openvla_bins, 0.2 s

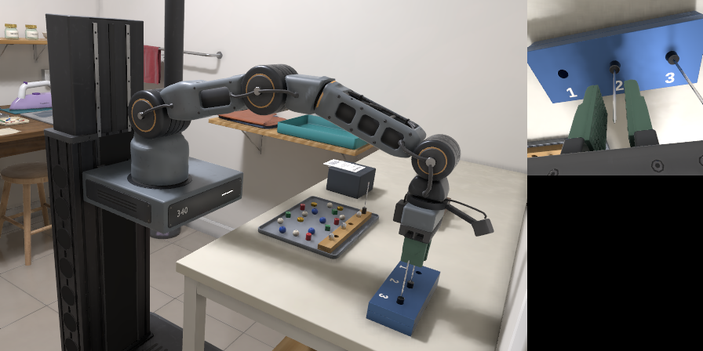R 278 145 820, -9 94 32, -54 23 -81, 20. Base. Camera 477, 8 -94 -32

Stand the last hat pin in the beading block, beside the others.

129 118 125 128 128 128 55 128 128 128
